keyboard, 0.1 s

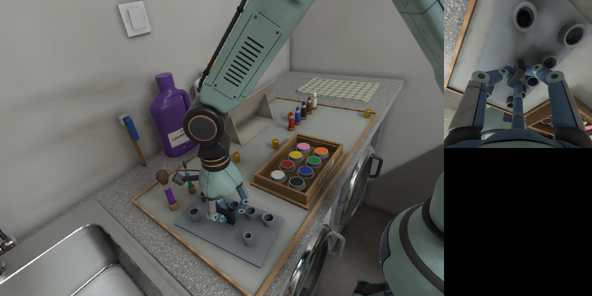R -53 430 376, 1 100 0, 54 0 84, 23, tips 0 -18 147, 17 10 147, -18 10 147. Base. Camera 475, -8 55 83, 99 15 0

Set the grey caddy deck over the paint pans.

> x8 thumb 0 2 -1 index -2 -1 -1
